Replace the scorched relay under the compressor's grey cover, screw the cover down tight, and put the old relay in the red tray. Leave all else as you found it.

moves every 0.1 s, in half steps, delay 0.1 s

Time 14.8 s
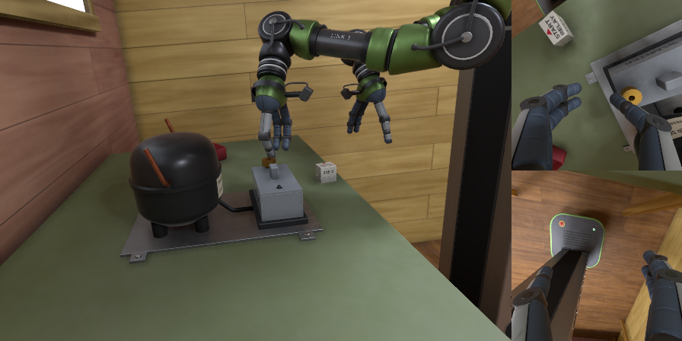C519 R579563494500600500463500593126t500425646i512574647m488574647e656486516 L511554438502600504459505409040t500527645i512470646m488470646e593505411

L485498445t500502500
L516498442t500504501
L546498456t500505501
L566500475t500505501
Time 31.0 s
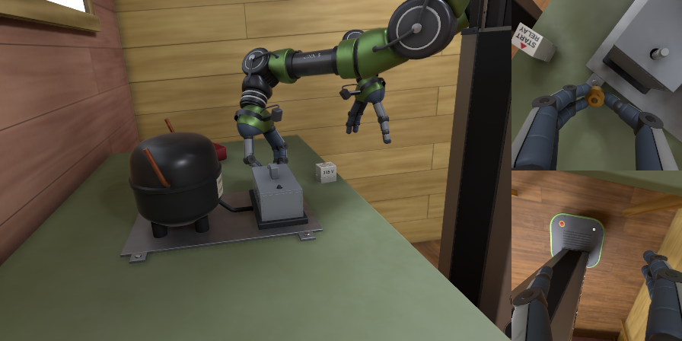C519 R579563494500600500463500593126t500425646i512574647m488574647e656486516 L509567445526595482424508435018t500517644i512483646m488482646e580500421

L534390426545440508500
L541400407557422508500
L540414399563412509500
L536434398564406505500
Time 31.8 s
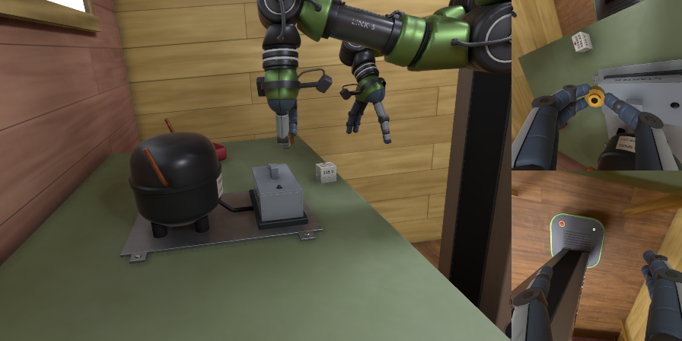C519 R579563493500600500463500593126t500425646i512574647m488574647e656486516 L517544421504586551490551415018t500517644i512483646m488482646e600506403

L516490411560400492500
L516496413560402492500
L516500413560402490500
L514502415560402488500
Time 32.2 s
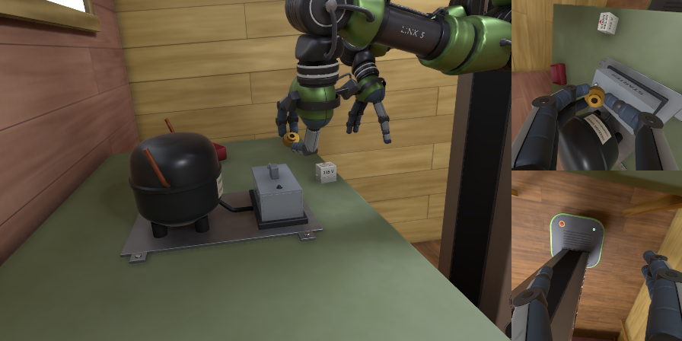C519 R579563493500600500463500593126t500425646i512574647m488574647e656486516 L519542408473566570532575441018t500517644i512483646m488482646e609507402

L511504417562404488500
L511508417562404486500
L509514417566406487500
L507518416569408485500
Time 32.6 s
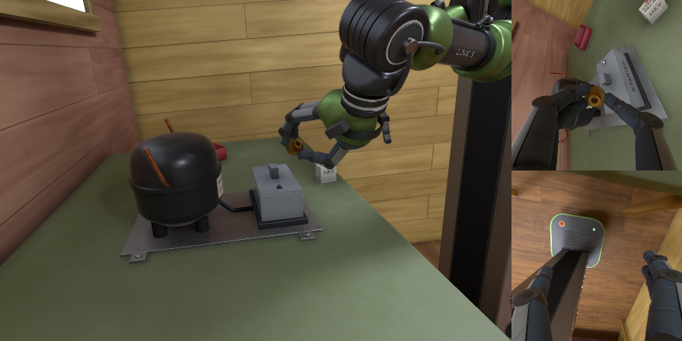C519 R579563493500600500463500593126t500425646i512574647m488574647e656486516 L520542395441546566555583491018t500517644i512483646m488482646e615506405

L505524416571410485500
L502530413575412486500
L496540411577414486500
L490558408581418485500
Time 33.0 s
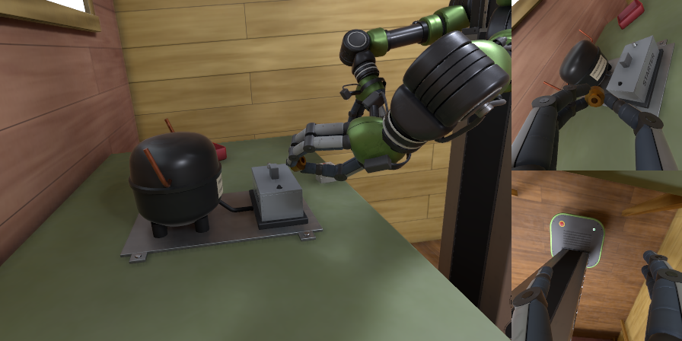C519 R579563493500600500463500593126t500425646i512574647m488574647e656486516 L520545381416530546551571548018t500517644i512483646m488482646e617506409

L483576405583422485500
L479594406581430485500
L477604414574438488500
L482602439554456491500
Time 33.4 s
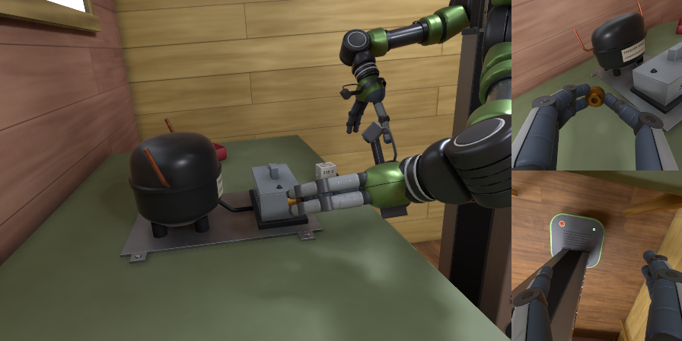C519 R579563493500600500463500593126t500425646i512574647m488574647e656486516 L517557366405522520527537589018t500517644i512483646m488482646e613506406

L491592464t500480492i500518493m500519492
L496568485
L501546496504496499500
L500526500
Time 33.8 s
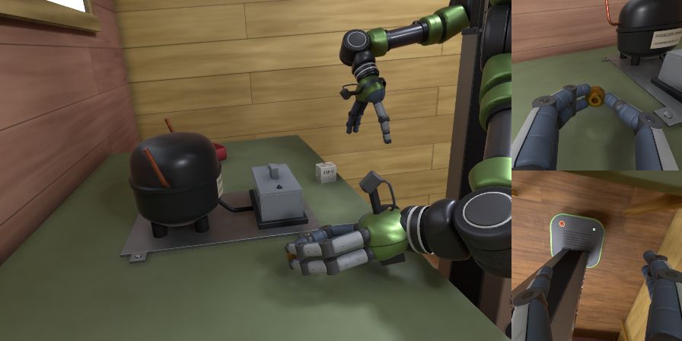C519 R579563493500600500463500593126t500425646i512574647m488574647e656486516 L515570360403522510514520597018t500518644i512483646m488482646e607506398

L502516502
hold
hold
hold
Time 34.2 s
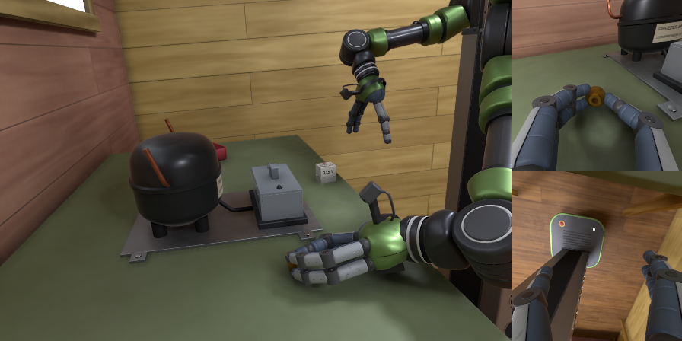C519 R579563493500600500463500593126t500425646i512574647m488574647e656486516 L515573360403522509513519597018t500518644i512483646m488482646e605506395

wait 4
L500498502
hold
hold
Lt500484494i500513495m500514495
Lt500495499i500505499m500505499
Lt500501500i500499500m500499500
Lt500502500i500498500m500498500
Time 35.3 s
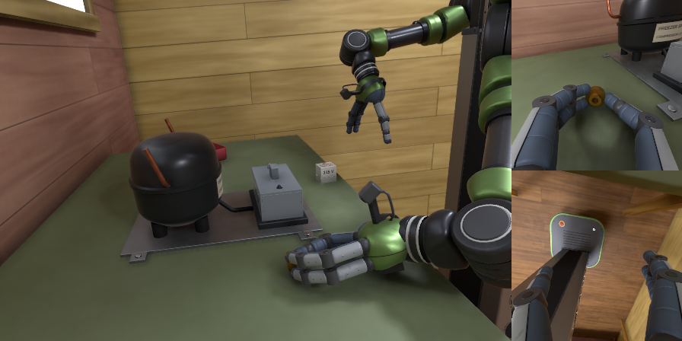C519 R579563493500600500463500593126t500425646i512574647m488574647e656486516 L515573360403522509514519597019t500518645i512483646m488482646e605506395

Lt500502500i500497500m500497500
Lt500503500i500496500m500496500
Lt500513500i500486500m500487500
Lt500517500i500482500m500483500
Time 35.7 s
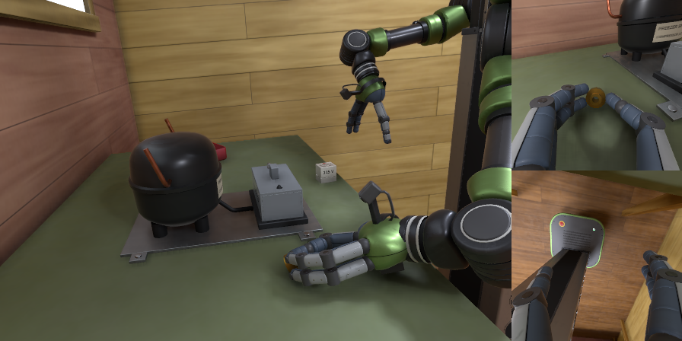C519 R579563493500600500463500593126t500425646i512574647m488574647e656486516 L515573360403522509514519597025t500522645i512480646m488478647e605506395

Li500486500m500487500
hold
Lt500503500
hold
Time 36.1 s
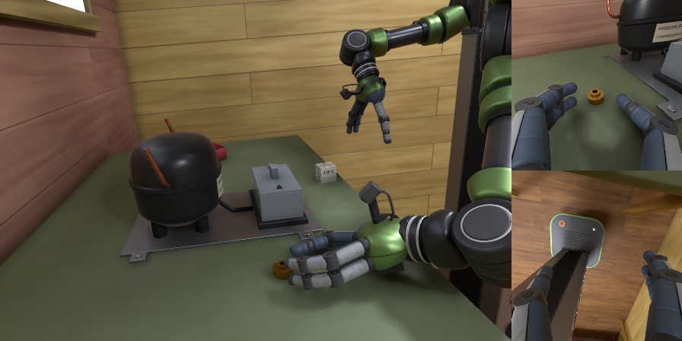C519 R579563493500600500463500593126t500425646i512574647m488574647e656486516 L515573360403522509514519597057t500538645i512463646m488463647e605506395

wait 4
L500498500
L500494500
L500488500
L500476502
L502464502502500498500
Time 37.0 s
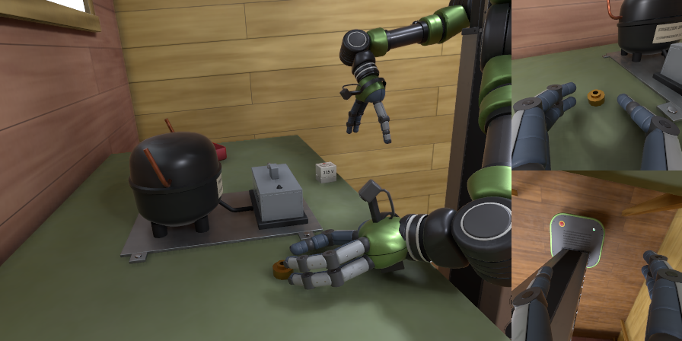C519 R579563493500600500463500593126t500425646i512574647m488574647e656486516 L515572360403522509514519597059t500539645i512463646m488463647e605506396

L502452502504498486500
L502444500508492473500
L502448498511484451500
L504458501515476433500
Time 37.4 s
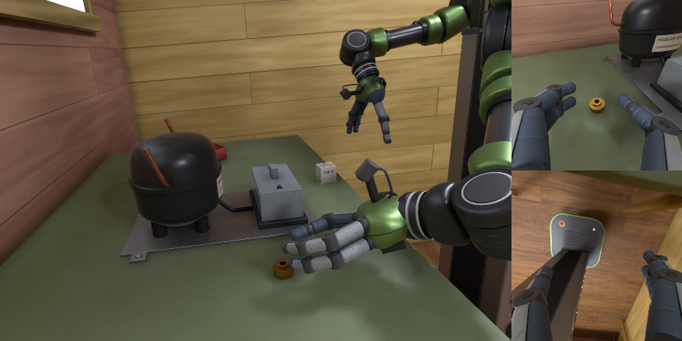C519 R579563493500600500463500593126t500425646i512574647m488574647e656486516 L515566360405530508513516598059t500539645i512463646m488462647e608507400

L504470501519466424500
L502480498521456418500
L502488498523448420500
L502494498523440422500
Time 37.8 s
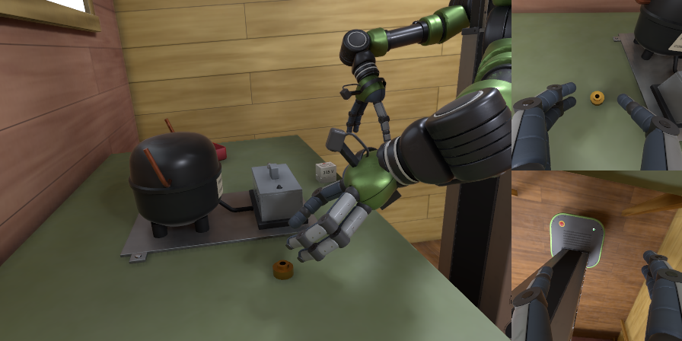C519 R579563493500600500463500593126t500425646i512574647m488574647e656486516 L516562359424564498500503600059t500539645i512463646m488462647e613506406

L500496498524432427500
L501498496526424431500
L501500496527418437500
L503502496526412443500
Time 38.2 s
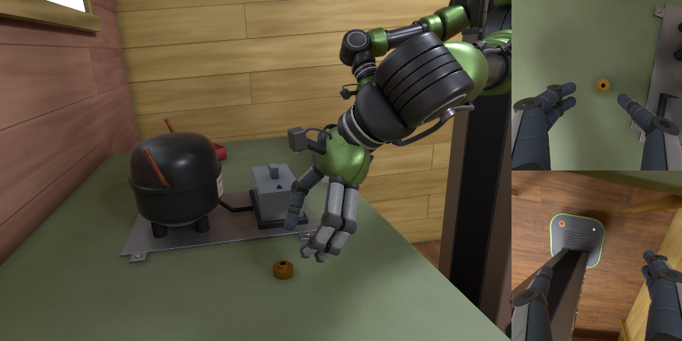C519 R579563493500600500463500593126t500425646i512574647m488574647e656486516 L517562358457589486465498594059t500539645i512463646m488462647e613506405

L500502498527408451500
L500502498528406457500
L500502498527408465500
L503502496524414473500
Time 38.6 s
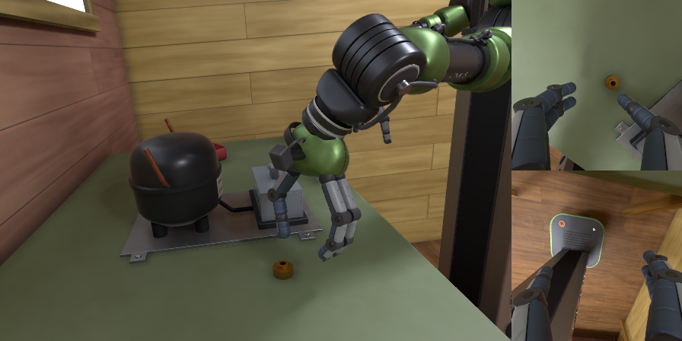C519 R579563493500600500463500593126t500425646i512574647m488574647e656486516 L518563357490599487425501567059t500539645i512463646m488462647e609507401

L502502498519432480500
L502502498514450488500
L502500500509470493500
L502500500505482497500
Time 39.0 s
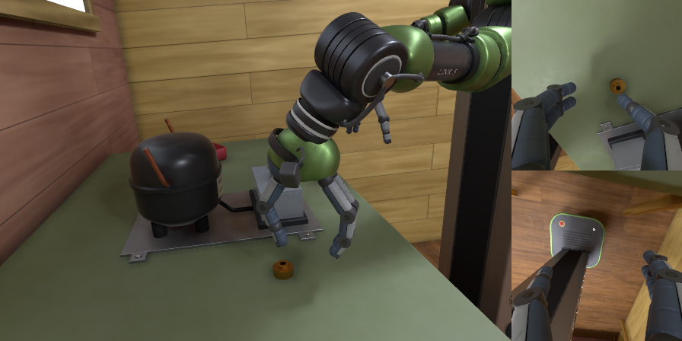C519 R579563493500600500463500593126t500425646i512574647m488574647e656486516 L518564357503600496407505536059t500539645i512463646m488462647e606506399

hold
hold
hold
hold
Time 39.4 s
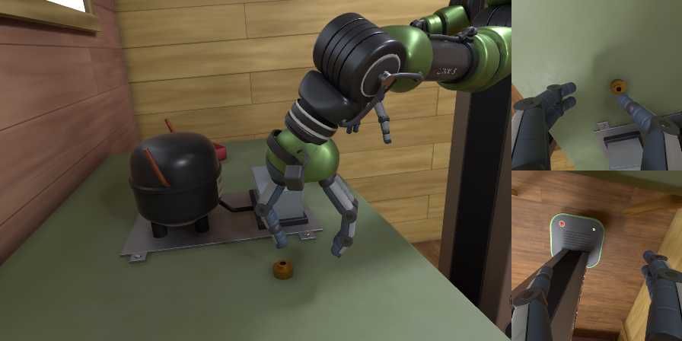C519 R579563493500600500463500593126t500425646i512574647m488574647e656486516 L518564357505600498405505531059t500539645i512463646m488462647e605506399

hold
L494502501506506497500t500492500i500508500m500508500
L484504502511510493500t500498500i500502500m500502500
L471510504520518489500t500490499i500508499m500508499
L463514507526524483500t500495500i500505500m500505500
L456516508531528480500t500495500m500505500
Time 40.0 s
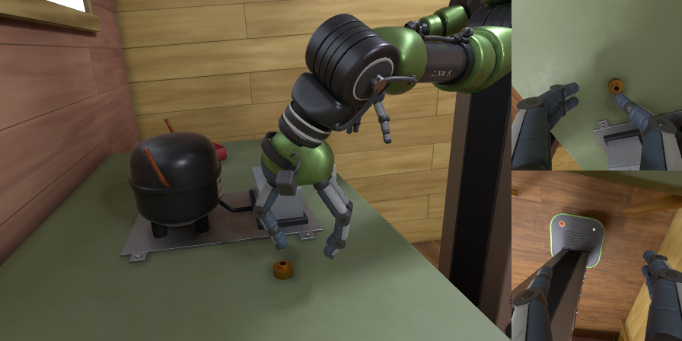C519 R579563493500600500463500593126t500425646i512574647m488574647e656486516 L517565358507600502407506535049t500534645i512467646m488467647e601506397

L455518508531530480500t500497500i500504500m500504500
L463526507526524483500t500491498i500506499m500507499
L473534504520518487500t500499500i500502500m500502500
L485536504513510492500t500494499i500505499m500505499
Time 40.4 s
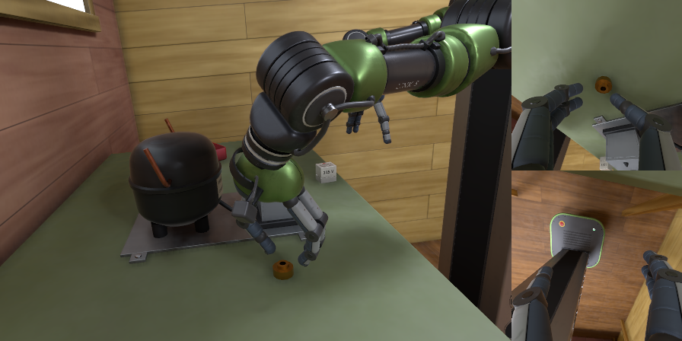C519 R579563493500600500463500593126t500425646i512574647m488574647e656486516 L510568359519597516414509550036t500526645i512473646m488474646e587503388

L494530503t500503501i500499500m500498500
L498520502i500499501
L502512502
L502506500m500499501
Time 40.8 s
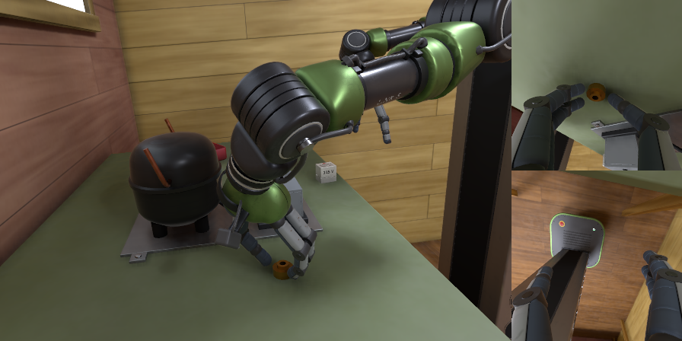C519 R579563493500600500463500593126t500425646i512574647m488574647e656486516 L508573359524595520416509554034t500526645i512475646m488475646e581500384

hold
hold
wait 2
L502504500t500496501i500506500m500506500
L502506500
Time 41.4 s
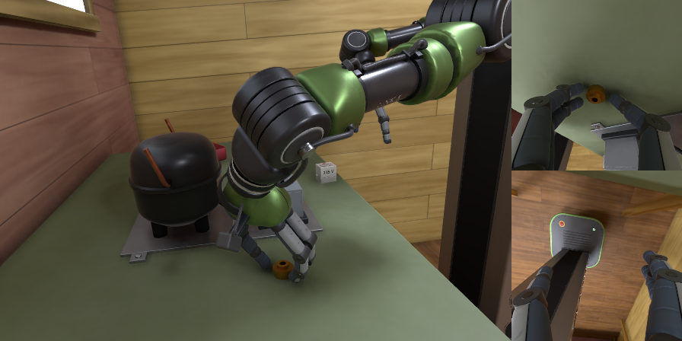C519 R579563493500600500463500593126t500425646i512574647m488574647e656486516 L508574359523595521416509554036t500527645i512474647m488474647e581500384

Lt500495500i500506500m500506500
Lt500494500i500506500m500506500
Li500506500m500506500
L504506501t500495500i500506500m500506500
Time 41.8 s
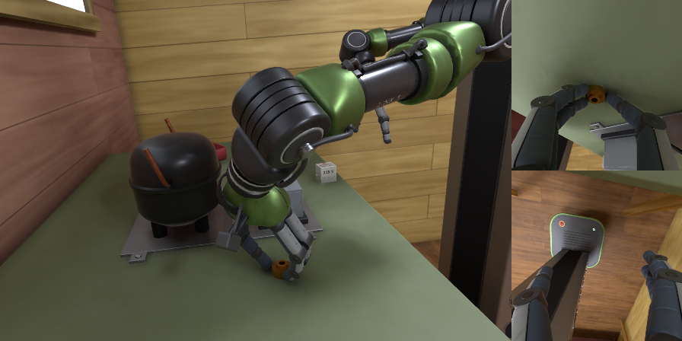C519 R579563493500600500463500593126t500425646i512574647m488574647e656486516 L508574360523595521416508554024t500522646i512481647m488481647e581500384

Lt500497500i500506500m500500499
Lt500499499i500507499m500499499
L504494503t500498499i500502499m500502499
L502480502500502502500t500492497i500506497m500507498
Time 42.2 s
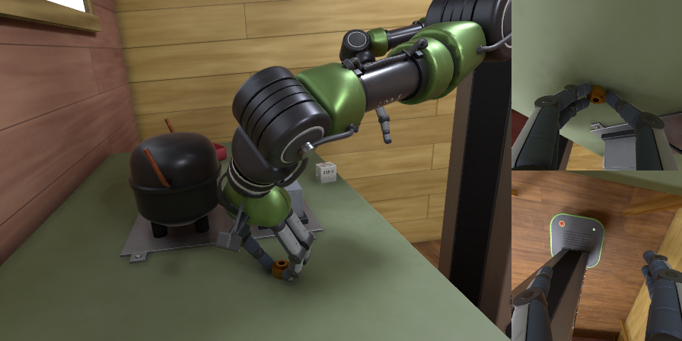C519 R579563493500600500463500593126t500425646i512574647m488574647e656486516 L508574359523595520416509554021t500521646i512484647m488482646e581500384

L502470502499514510500t500486495i500510496m500512497
L504464501495526520500t500488496m500509497
L510470501491546535500t500491497i500509497m500507498
L512476502487560549500t500490497i500510497m500508497
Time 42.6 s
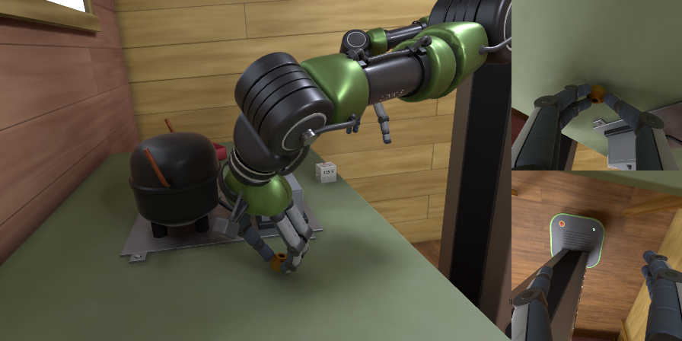C519 R579563493500600500463500593126t500425646i512574647m488574647e656486516 L508570359519597517420505560017t500519645i512484647m488486646e583501385

L512484502485570563500
L514490502482574570500t500488496i500512496m500510496
L514494502481572578500t500487495i500513495m500511496
L514496500479570582500t500485494i500514494m500512495
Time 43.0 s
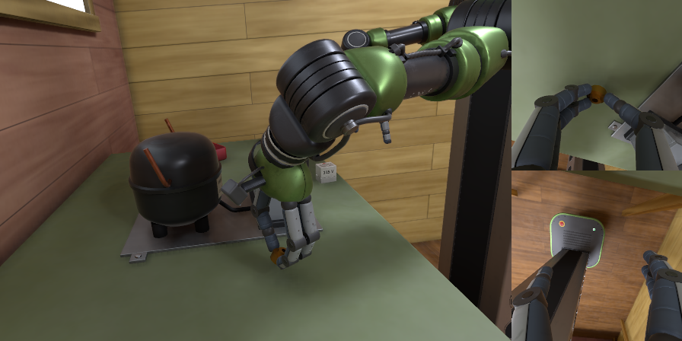C519 R579563493500600500463500593126t500425646i512574647m488574647e656486516 L509568359492599507448490585016t500519645i512484647m488486646e591504389

L514498500478564588500
L514500500475558592500t500486495i500514495m500513495
L514504500475552593500
L512504498471546595500
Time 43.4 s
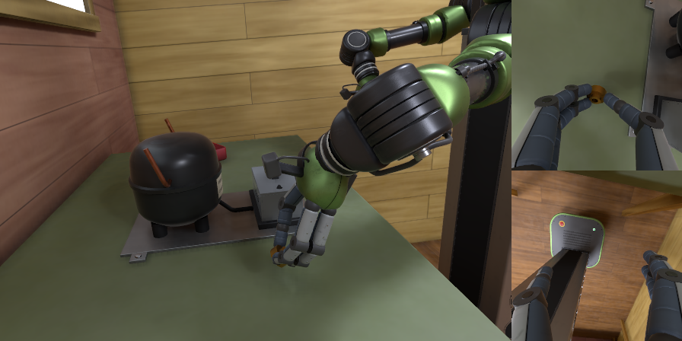C519 R579563493500600500463500593126t500425646i512574647m488574647e656486516 L510568359450587506486485598016t500518644i512484647m488486646e602506395

L512506498469538597500
L512508500467532596500
L510508499467524590500
L510510499469518581500
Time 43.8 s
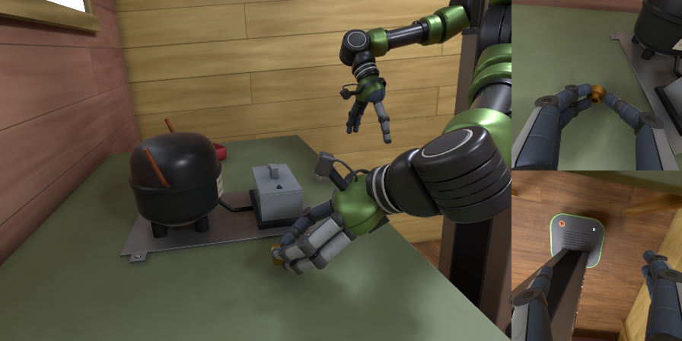C519 R579563493500600500463500593126t500425646i512574647m488574647e656486516 L511568359416553509510500599016t500518644i512484647m488486646e607506398

L508514499475510561500
L506518499482506540500
L502516500
L500512500495500509500
